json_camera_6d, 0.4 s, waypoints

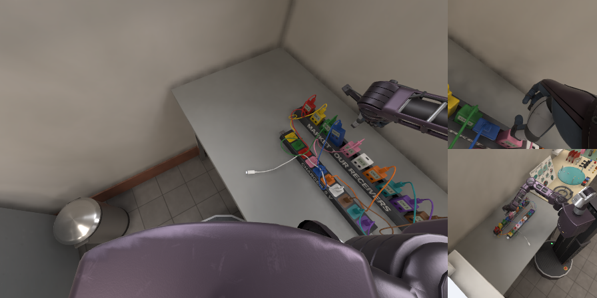R 443 -82 576, 5 43 90, 92 -37 12, 14, tips 14 21 90, 14 58 91, 6 37 62, -8 34 56, -18 33 50. Base. Head 0 63. Camera 1433, 0 -45 -89
{"arm": {"position": [0.443, -0.082, 0.576], "rotation": [-0.383, -0.825, 0.416, 0.922, -0.366, 0.124], "gripper": 0.014, "thumb": [0.014, 0.021, 0.090], "index": [0.014, 0.058, 0.091], "middle": [0.006, 0.037, 0.062], "ring": [-0.008, 0.034, 0.056], "little": [-0.018, 0.033, 0.050]}, "base": [0.000, 0.000, 0.000], "head": [-0.001, 1.099]}

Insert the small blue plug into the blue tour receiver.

{"arm": {"position": [0.412, -0.067, 0.590], "rotation": [-0.449, -0.663, 0.599, 0.862, -0.499, 0.094], "gripper": 0.014, "thumb": [0.015, 0.021, 0.091], "index": [0.014, 0.058, 0.091], "middle": [0.006, 0.037, 0.062], "ring": [-0.008, 0.034, 0.056], "little": [-0.018, 0.033, 0.050]}, "base": [0.000, 0.000, 0.000], "head": [0.002, 1.098]}
